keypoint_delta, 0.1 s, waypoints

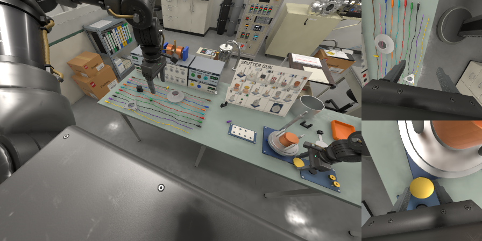R 653 676 182, -9 100 4, 40 0 92, 59. L -104 364 448, 0 100 0, -41 0 -91, 80. Base. Camera 1546, 0 82 57, 100 0 0

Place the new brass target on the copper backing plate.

R499500501504499503499500492 L500500500499499501499499501
